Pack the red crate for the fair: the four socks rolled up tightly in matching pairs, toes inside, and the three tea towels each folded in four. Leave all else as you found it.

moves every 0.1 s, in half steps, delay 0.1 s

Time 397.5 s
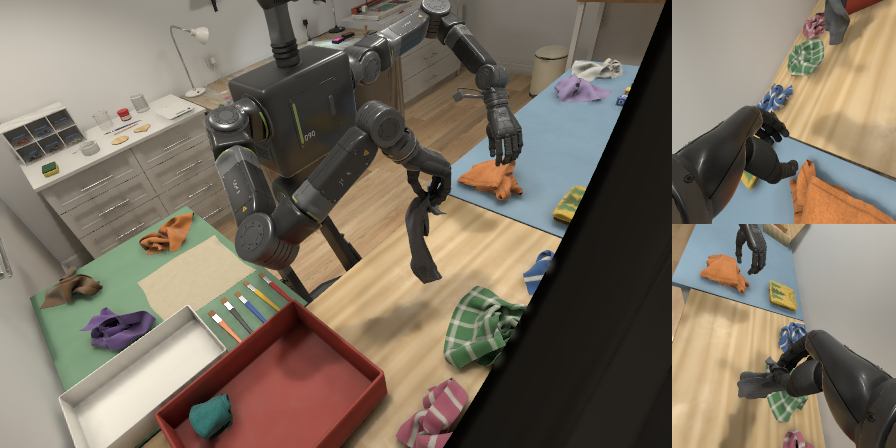C540 R521632416493600498596507526000t517542622i521557625m505556625r487552622l473554609e440621383 L585664492501600493494507600039t515481624i521426626m504426625r487425622l473424609e557587585

hold
hold
hold
hold
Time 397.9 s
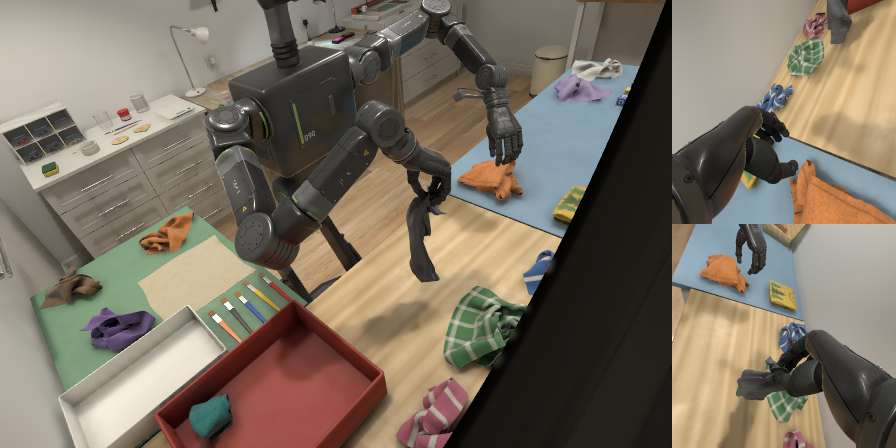C540 R521632416493600498596507526000t517542622i521557625m505556625r487552622l473554609e440621383 L585664492501600493494507600039t515481624i521426626m504426625r487425622l473424609e557587585

hold
hold
hold
hold
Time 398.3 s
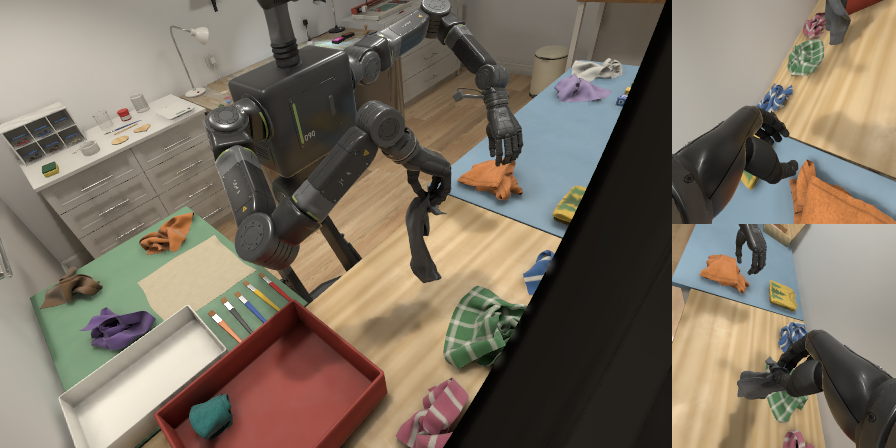C540 R521632416493600498596507526000t517542622i521557625m505556625r487552622l473554609e440621383 L585664492501600493494507600039t515481624i521426626m504426625r487425622l473424609e557587585

hold
hold
hold
hold
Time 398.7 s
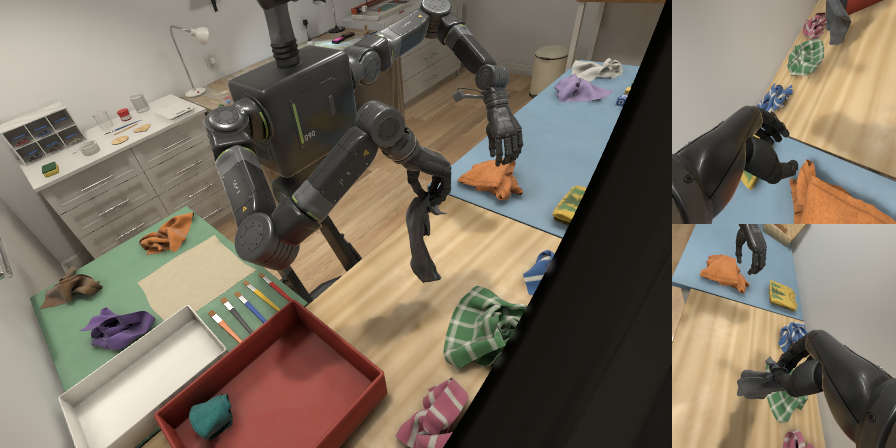C540 R521632416493600498596507526000t517542622i521557625m505556625r487552622l473554609e440621383 L585664492501600493494507600039t515481624i521426626m504426625r487425622l473424609e557587585

hold
hold
R505500508500498500500
R513500517
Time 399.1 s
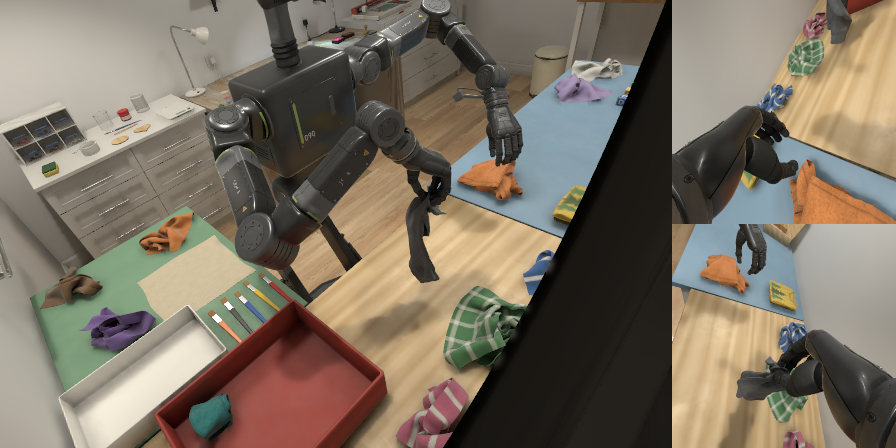C540 R521632416493600498596507526000t517542622i521557625m505556625r487552622l473554609e440621383 L585664492501600493494507600039t515481624i521426626m504426625r487425622l473424609e557587585

R524502526
R530504532
R533504538499498497500
R534504541
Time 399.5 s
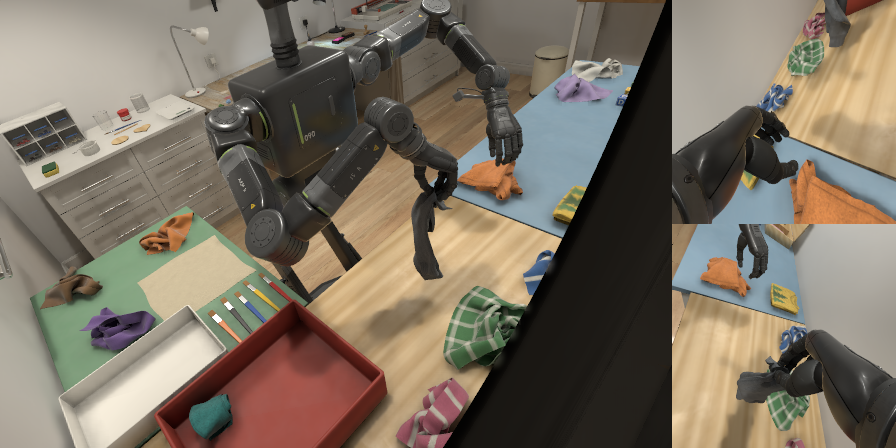C540 R526633421493600498596508526000t517542622i521557625m505556625r487552622l473554609e446621385 L585664492501600493494507600039t515481624i521426626m504426625r487425622l473424609e557587585

R536506541500498500500
R535506542
R535506542
R535506542501498498500
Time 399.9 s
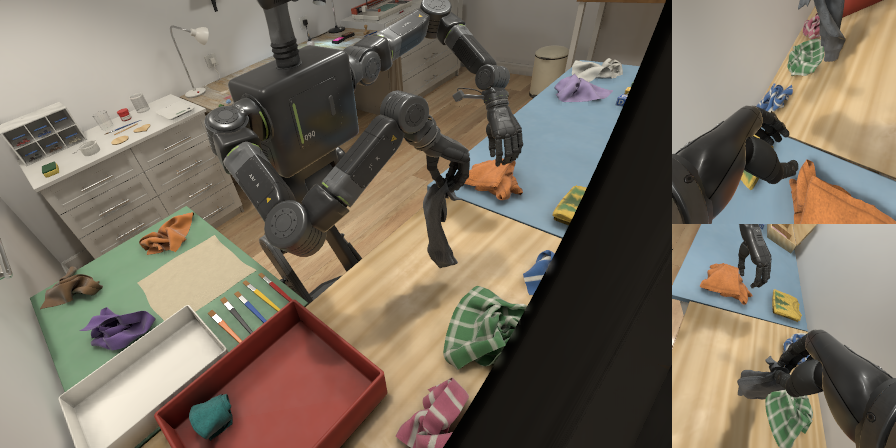C540 R534634430493600498596508528000t517542622i521557625m505556625r487552622l473554609e455621390 L585664492501600493494507600039t515481624i521426626m504426625r487425622l473424609e557587585

R534504537
R529502534498498499500
R521502527
R515502518
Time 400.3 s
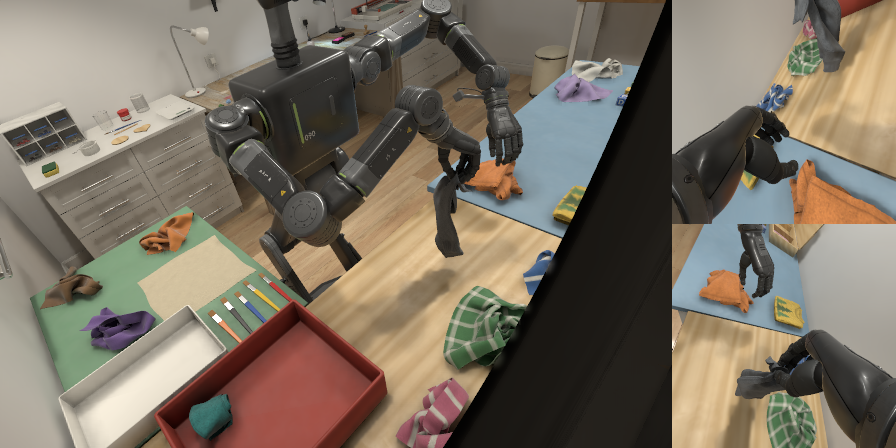C540 R542635438493600497595508529000t517542622i521557625m505556625r487552622l473554609e462620395 L585664492501600493494507600039t515481624i521426626m504426625r487425622l473424609e557587585

R504510509
R495520501502498501500
R489534496501496503500
R485542493499496502500
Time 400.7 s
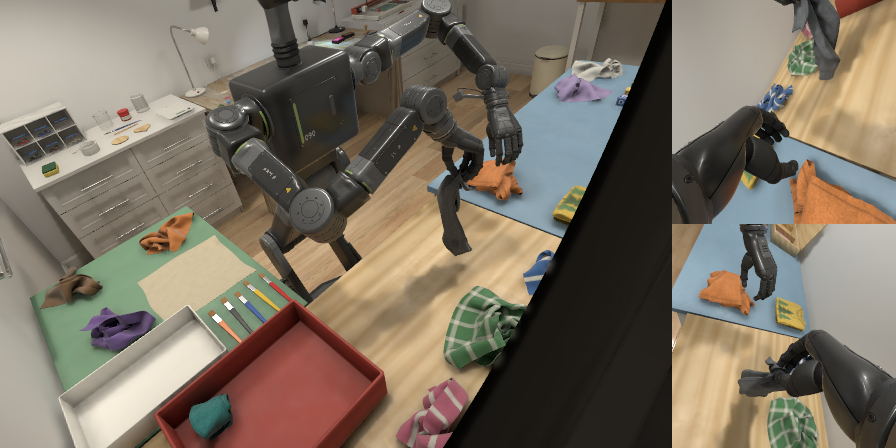C540 R544638441493600497595508530000t517542622i521557625m505556625r487552622l473554609e464621397 L585664492501600493494507600039t515481624i521426626m504426625r487425622l473424609e557587585

R482546491498496503500
R478546489497494505500
R476544486499494506500
R474540482499492506500
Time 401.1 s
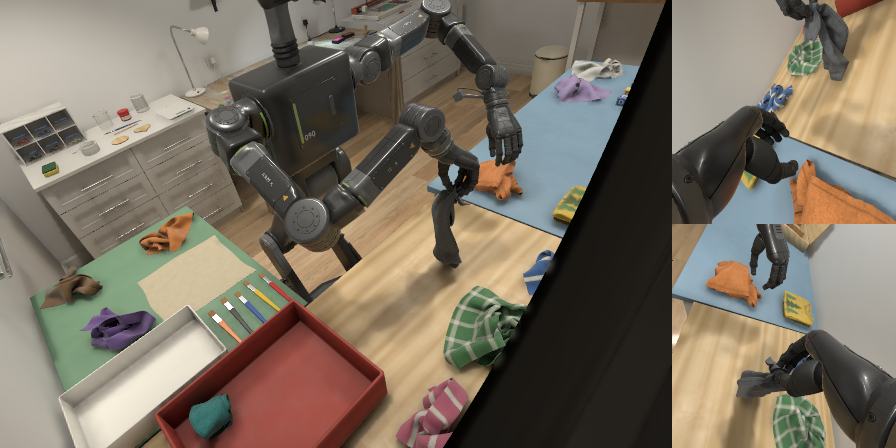C540 R540648439490599496594511533000t517542622i521557625m505556625r487552622l473554609e460627396 L585664492501600493494507600039t515481624i521426626m504426625r487425622l473424609e557587585

R468540479498492508500
R466540475498492508500
R465538472498492508500i500490497
R465536472496492507500
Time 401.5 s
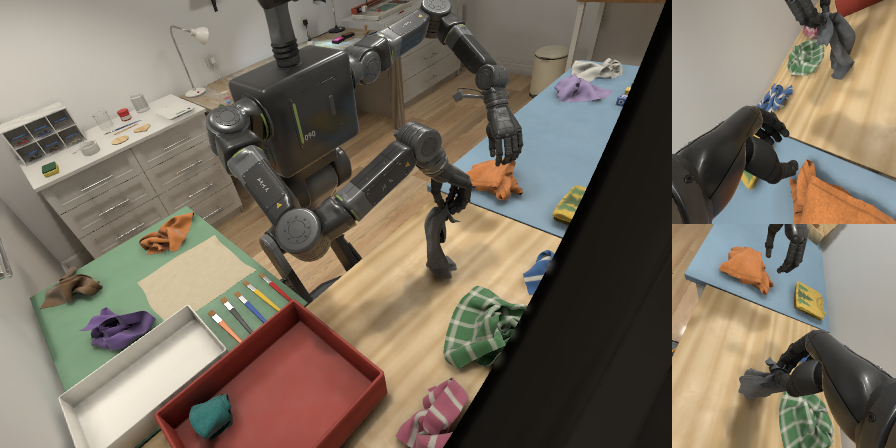C540 R534657434485599493591516538000t517542622i521557625m505556625r487552622l473554609e454630394 L585664492501600493494507600039t515481624i521426626m504426625r487425622l473424609e557587585

R466536475495490509500t500512496
R466538475494488510500m500496498
R466540475493486512500
R468538476493486512500i499490496r500499500l500499500
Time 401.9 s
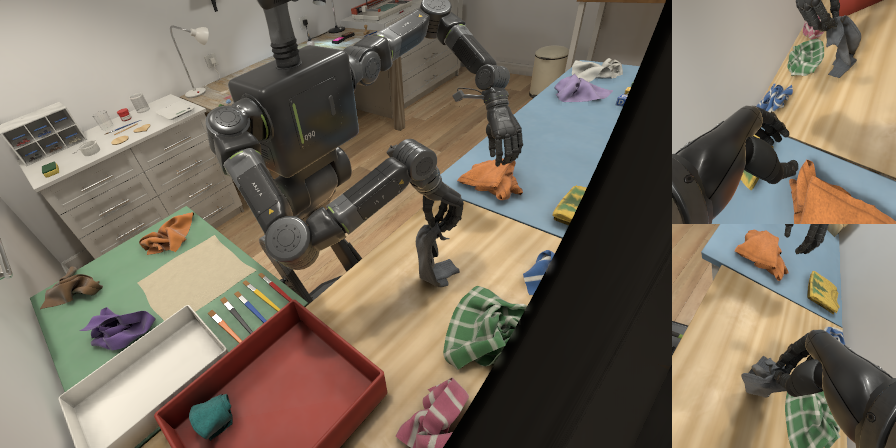C540 R527665429479597489587524544000t517542623i521557626m505556625r487552622l473554609e448633392 L585664492501600493494507600039t515481624i521426626m504426625r487425622l473424609e557587585

R468538476493486515500t500513495
R468538476493486515500
R468538476493484512500e490496494
R468538476490484513500
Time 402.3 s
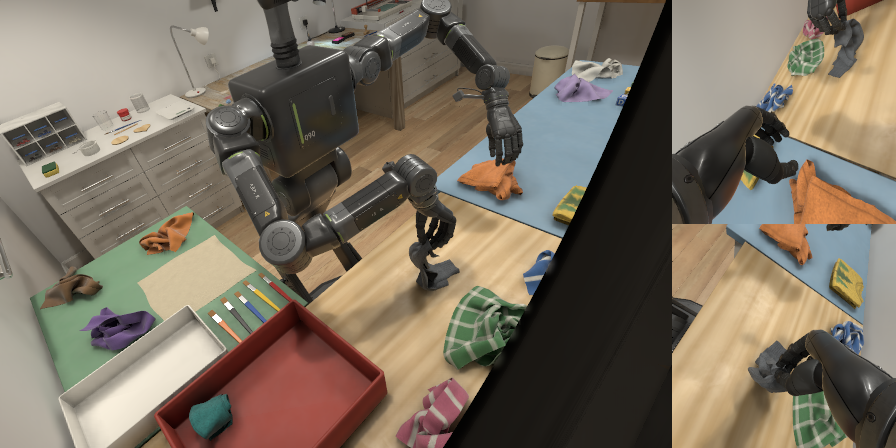C540 R521674423471594481579534551000t517542623i521557626m504556625r487551622l473553609e445634390 L585664492501600493494507600039t515481624i521426626m504426625r487425622l473424609e557587585

R467536473489484514500
R466536475488484516500
R470532477487484513500
R473526479487486513500
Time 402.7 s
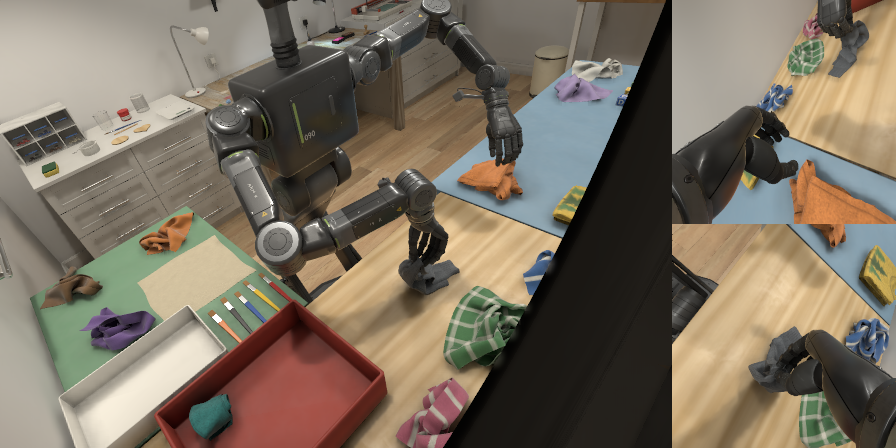C540 R514682418465589470568546557000t517542623i521557626m504555624r487551622l473553609e443633389 L585664492501600493494507600039t515481624i521426626m504426625r487425622l473424609e557587585

R477520484491490511500
R481514489493492508500
R488506493
R495500497499498502500
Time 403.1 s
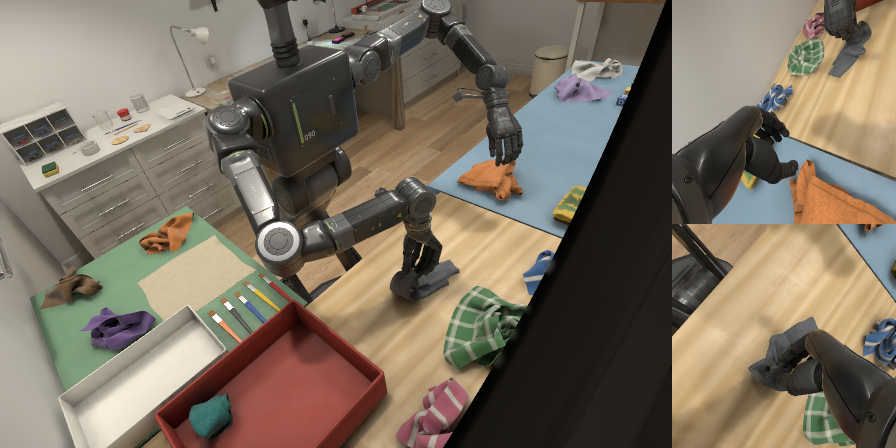C540 R509687414461583461559555558000t517542623i521557626m504555624r487551622l473553609e443633389 L585664492501600493494507600039t515481624i521426626m504426625r487425622l473424609e557587585

hold
hold
R494498494500498500500
R488496488500494500500
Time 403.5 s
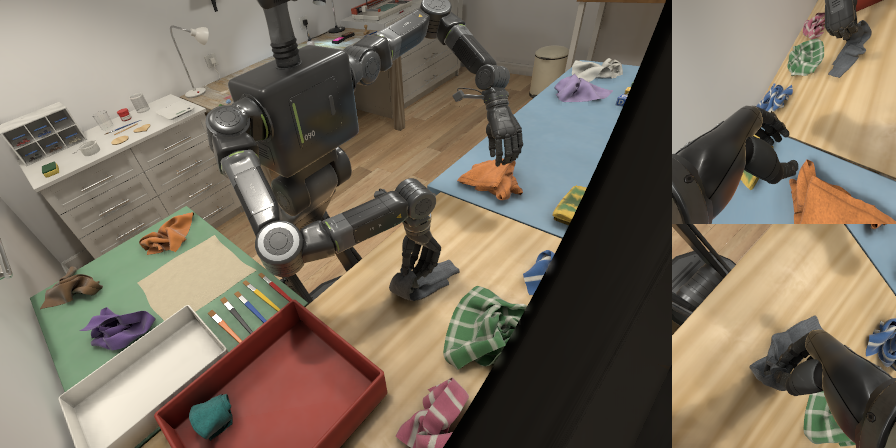C540 R508687413460583460558556559000t517542623i521557626m504555624r487551622l473553609e443633389 L585664492501600493494507600039t515481624i521426626m504426625r487425622l473424609e557587585

R479494480500492500500
R475494476501490498500
R474496470500488500500
R472496469500486500500
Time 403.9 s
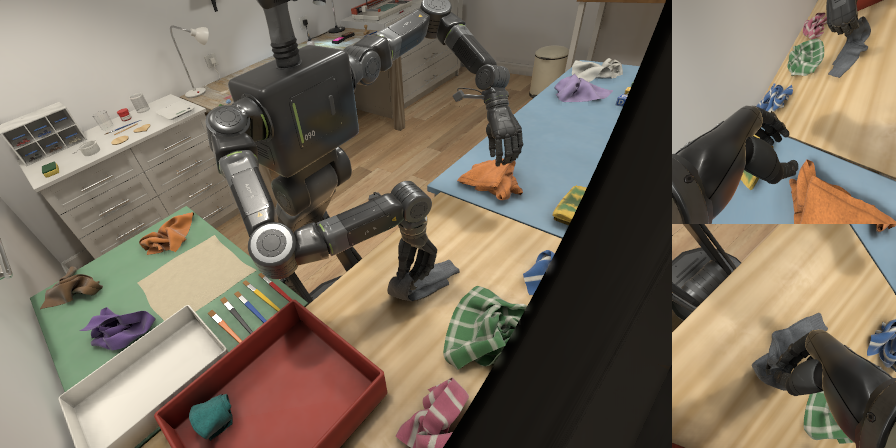C540 R505686409463583458555556562000t517542623i521557626m504555624r487551622l473553609e439632387 L585664492501600493494507600039t515481624i521426626m504426625r487425622l473424609e557587585

R471498466500488500500
R474498466500488500500
R476502467500488500500
R476504467500490500500
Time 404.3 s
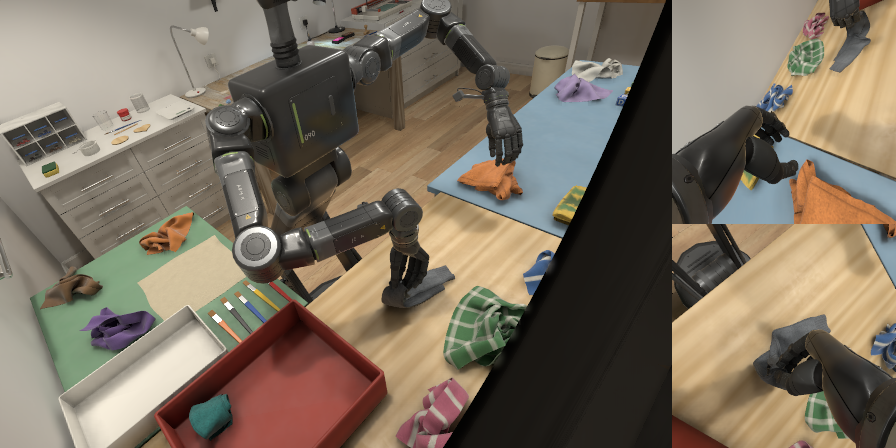C540 R500686403467583455549556567000t517542623i521557626m504555624r487551622l473553609e433631384 L584664492501600493494507600039t515481624i521426626m504426625r487425622l473424609e557587585

R477508468500490500500
R480508472500492500500
R484506476500494500500
R489504484500494500500
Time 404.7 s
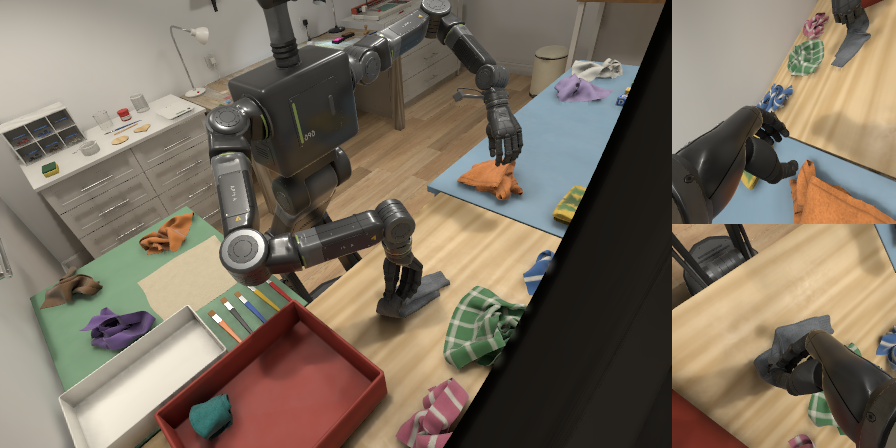C540 R496688396470583453544556570000t517542623i521557626m504555624r487551622l473553609e427630383 L584664492501600493494507600039t515481624i521426626m504426625r487425622l473424609e557587585

R493502491
hold
R498500499
hold
hold
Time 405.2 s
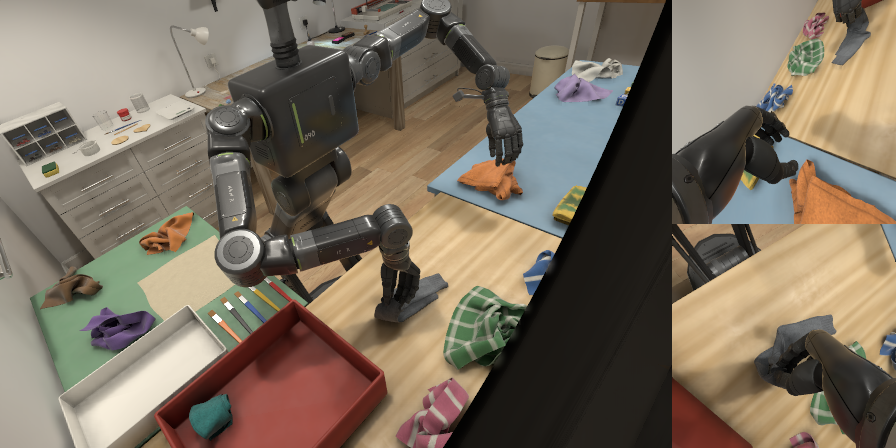C540 R494688393472583452542556571000t517542623i521557626m504555624r487551622l473553609e426630382 L585664492501600493494507600039t515481624i521426626m504426625r487425622l473424609e557587585

R494498494507500497500
R491498488511498493500
R487498478518496490500
R486500473523494488500
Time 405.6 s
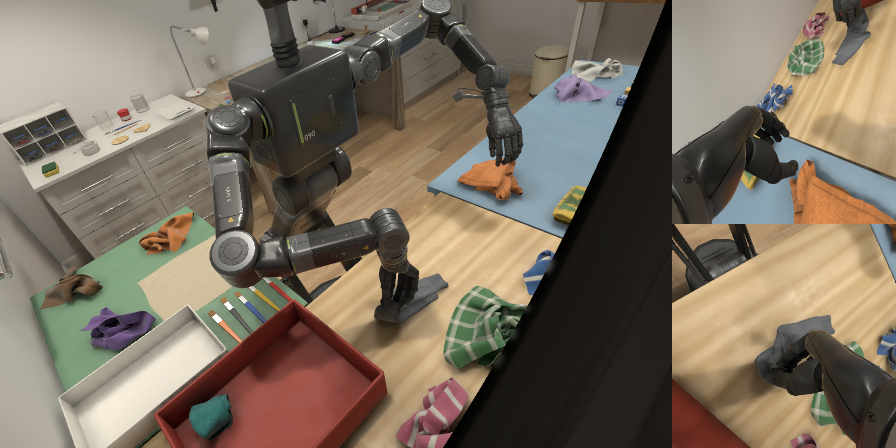C540 R494688392475586456543550575000t517542623i521557626m504555624r487551622l473553609e423630382 L585664492501600493494507600039t515481624i521426626m504426625r487425622l473424609e557587585

R484502469527494486500
R484504469529494483500
R483504466531494484500
R484506465531492484500
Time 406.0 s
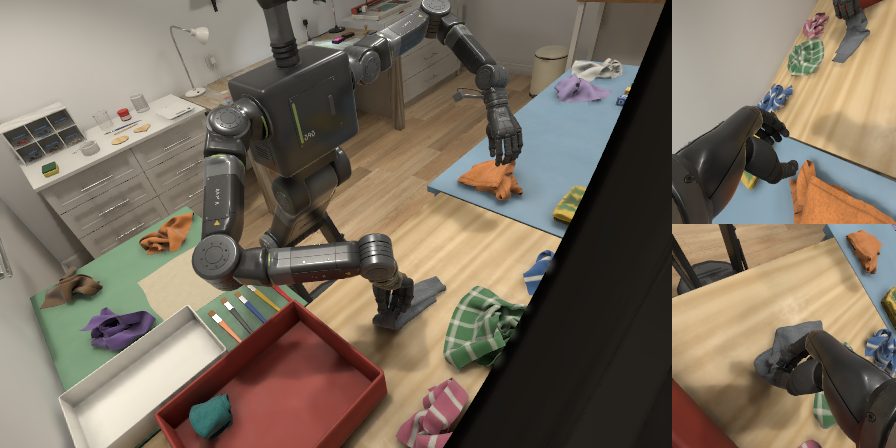C540 R491689386487596474544529585000t517542623i521557626m504555624r487551622l473553609e415630382 L584664492501600493494507600039t515481624i521426626m504426625r487425622l473424609e557587585

R486508466530492485500
R487512467530494485500
R490512470529494487500
R490512473525494489500
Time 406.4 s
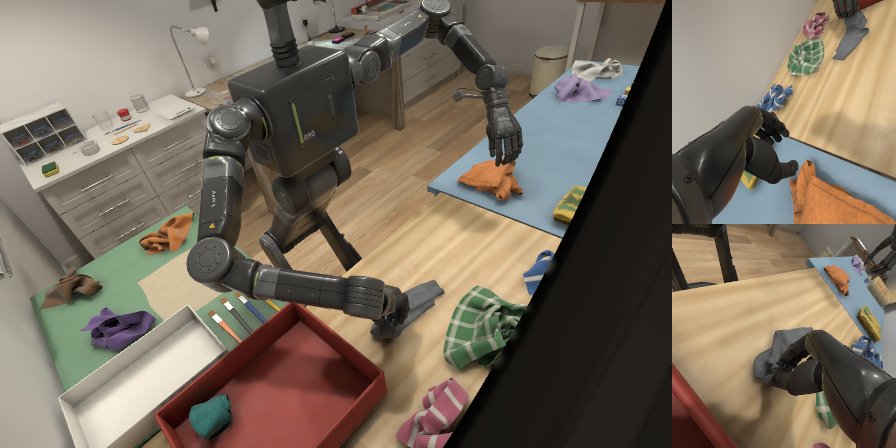C540 R489692380498600496542504591000t517543623i521557626m504555624r487551622l473553609e411632382 L584664492501600493494507600039t515481624i521426626m504426625r487425622l473424609e557587585

R493510477520496491500
R495508485513498494500
R497504493507498497500
hold
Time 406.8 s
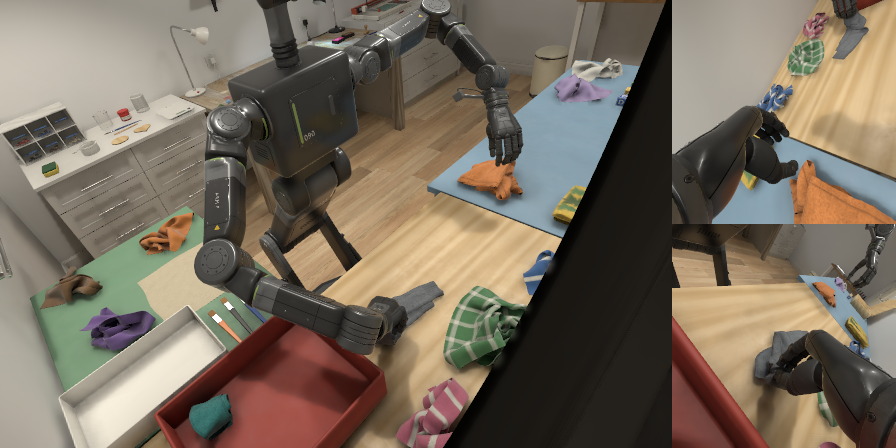C540 R488694377504599509539490592000t517543623i521557626m504555624r487551622l473553609e414634384 L585664492501600493494507600039t515481624i521426626m504426625r487425622l473424609e557587585

hold
hold
L488498486500504500500t500494500i500506500m500505500r500505500l500504500
L475500468500508500500
R498498499 L462504454497512501500i500506500m500505500r500505500l500504500
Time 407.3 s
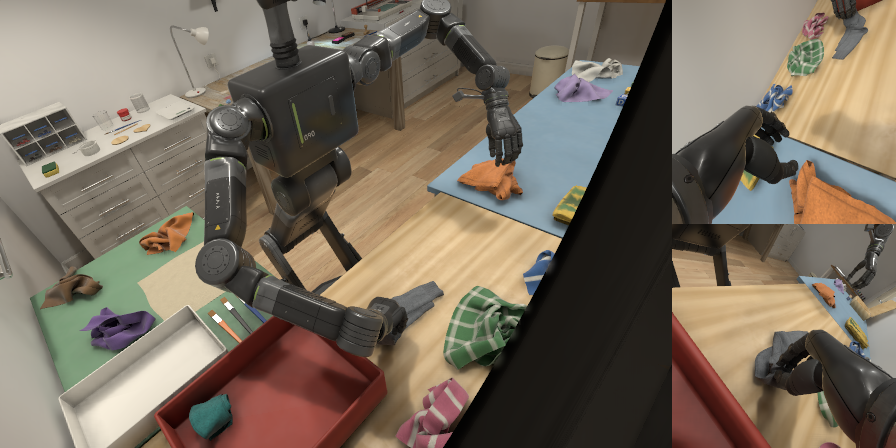C540 R488694377504599509539490592000t517543623i521557626m504555624r487551622l473553609e415634384 L584664491500600493496507600038t515480624i521427626m504427625r487426622l472424609e558589585

L456508445497514501500t500495500i500505500m500505500r500505500l500505500
L450510435497516501500t500498500i500503500m500501500l500505500
L446510428497518498500t500493498i500505498m500502499
L444512427496518500500t500499500i500501500m500501500
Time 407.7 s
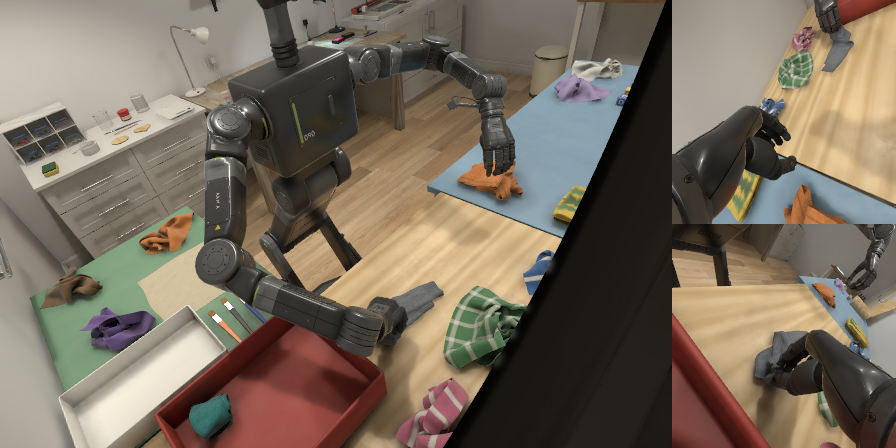C540 R488694377504599509539490592000t517543623i521557626m504555624r487551622l473553609e414634384 L575666480499600491505509599024t515473624i521434626m504433625r487433622l472431609e557617582

L441514427497518501500t500495499i500503499m500502499
L442516430497520501500t501492498i500504499m500503499
L443518431496520500500t500501500i500499500m500501500
L445520432496518500500i500497501
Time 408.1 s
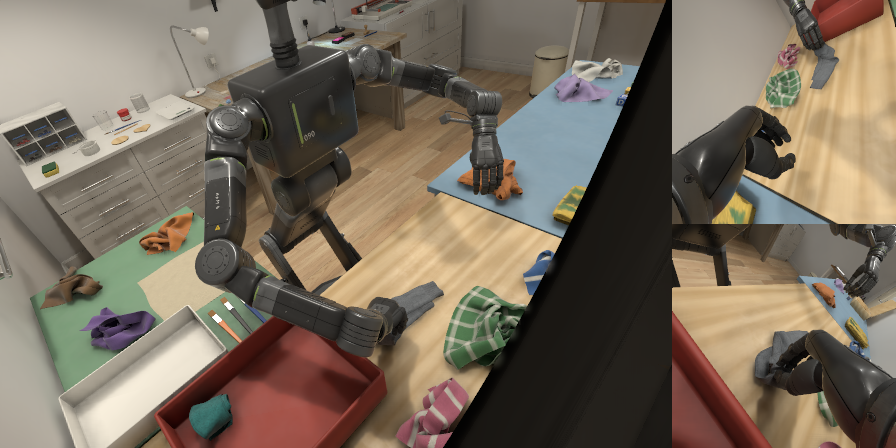C540 R488694376504599509539490592000t517543623i521557626m504555624r487551622l473553609e414634384 L563670464498599489519511598016t515468623i521438625m504435624r487434622l472432609e559634568

L445520432496518500500t499504502i500499501m500501501r500503500l500503500
L443520431496518500500i500499500m500499500r500504500
L443522431497518501500t500495499i500503499m500501500
L442524430497518501500t500499500i500499500
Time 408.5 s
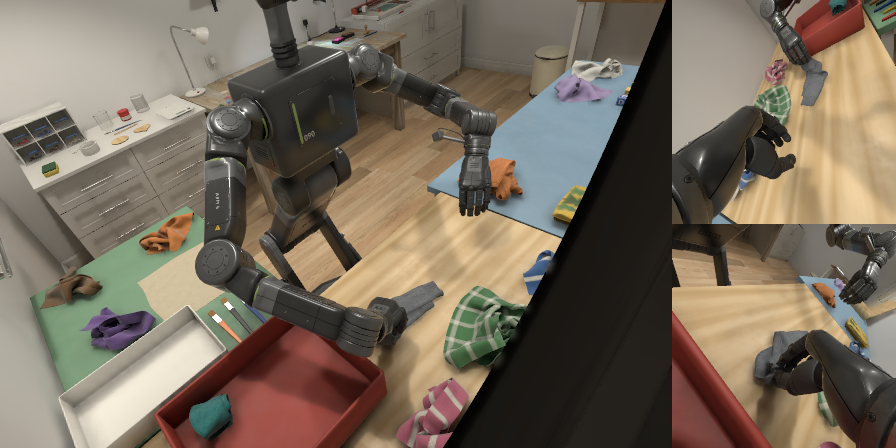C540 R488694376504599509539490592000t517543623i521557626m504555624r487551622l473553609e414634384 L552675449496599487532514594019t515470624i521437625m504436625r487436622l472434609e558645553

L441526427497518501500t500495499i500502500m500502500
L441528427497518501500t501492498i500504499m500503499
L443530428497518501500t500501500i500499500m501500500
L446534435497516501500t500498500i500501500m500501500
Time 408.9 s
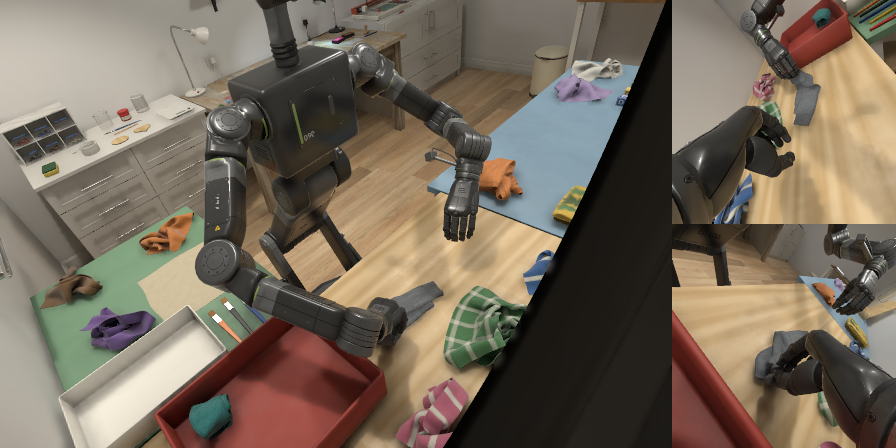C540 R488694376504599509539490592000t517543623i521557626m504555624r487551622l473553609e414634384 L539681433493599487545515588012t515465623i521438625m504437625r488438622l472435609e555652535

L448538439497516501500t499505502i500499501
L453542446497516501500t500499500
L461546453497516501500t500503501
L468552464497512501500
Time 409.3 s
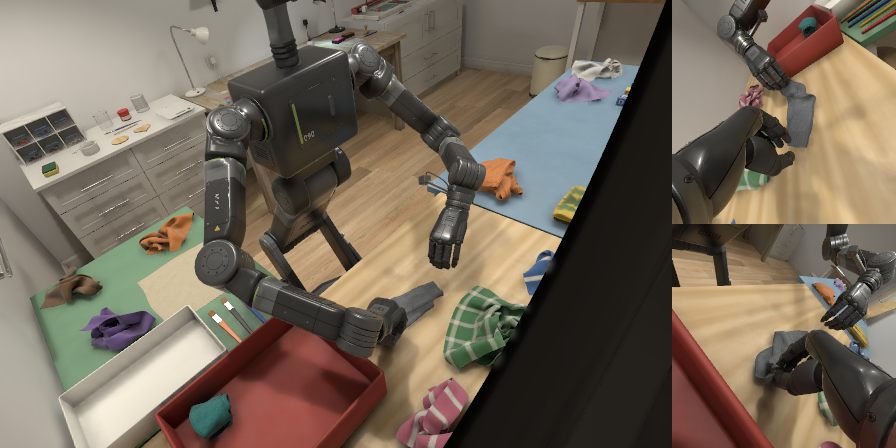C540 R488694376504599509539490592000t517543623i521557626m504555624r487551622l473553609e414634384 L528689420491599487555516582013t515466624i521438625m504438625r488438622l472435609e550656521

L476554474
L483550485
L492536493
L501520505
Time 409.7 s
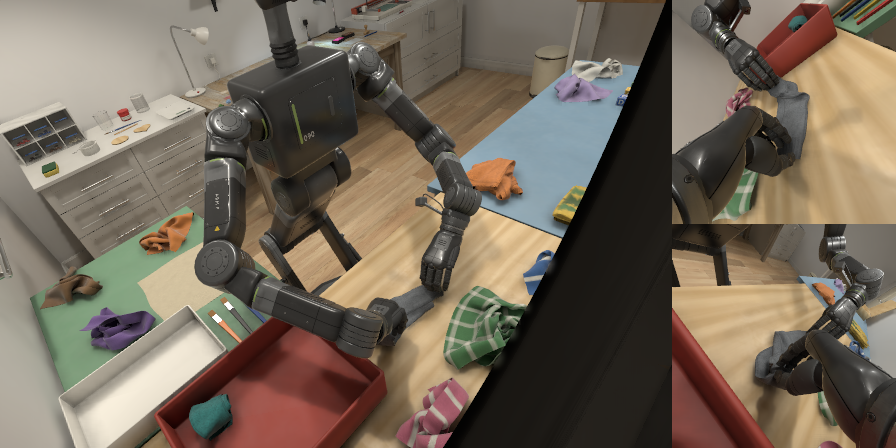C540 R488694376504599509539490592000t517543623i521557626m504555624r487551622l473553609e414634384 L523701413490599487559517579014t515468625i521438625m504438625r488438622l472435609e544659514

L509510520500498500500
L518508532
L525506541500498500500t500506501
L529506548500498500500t500509502
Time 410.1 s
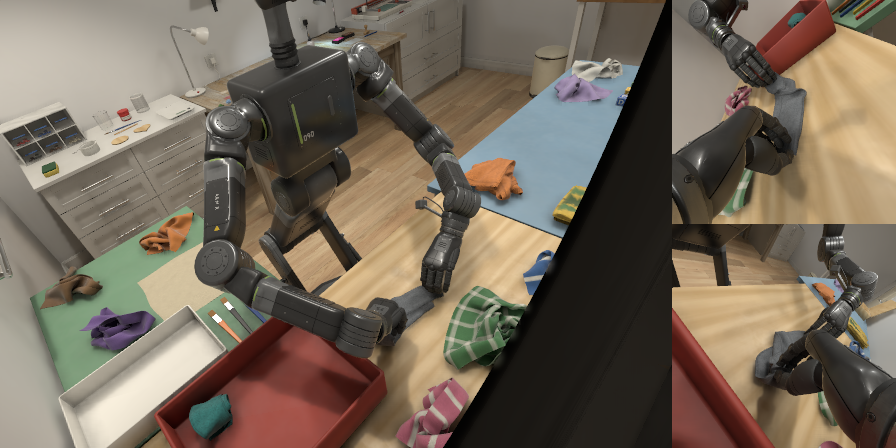C540 R488694376504599510539490592000t517543623i521557626m504555624r487551622l473553609e414634384 L524702415490598486559517579009t515462623i521438625m504438625r488438622l472435609e544660516

L533504550500496500500t500510502
L531504549t500512502
L527504544t499512503
L521506536502498501500t499512503
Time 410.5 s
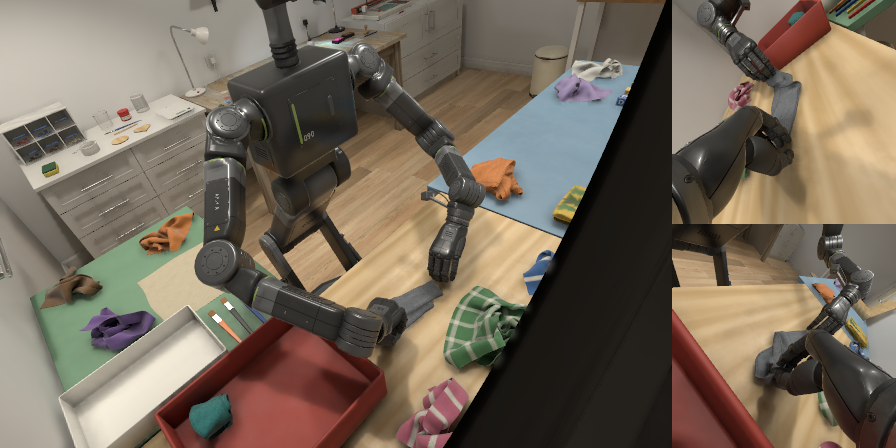C540 R488694376504599509539490592000t517543623i521557626m504555624r487551622l473553609e414634384 L530702424490598485557518580010t516464623i521438625m504438625r488438622l472435609e547659526

L517506526t499512503
L510506518t499513503
hold
Lt499513502
